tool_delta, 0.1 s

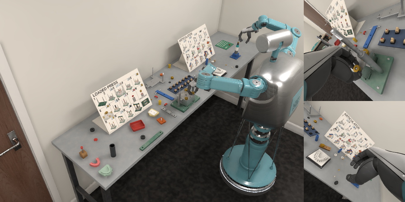R 742 1091 2047, 0 100 0, -75 0 66, 29, tips 15 25 124, 23 69 125, 7 69 125. L 305 1300 1642, 0 100 0, 94 0 34, 20, tips 16 -30 123, 24 -65 124, 5 -65 124. Base. Camera 1388, 0 64 76, 100 0 0

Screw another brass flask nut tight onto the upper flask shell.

R500500500500500500499t500501500i500500500m500500500 L500500500500499495499t500500500i500500499m500500500 B500500500
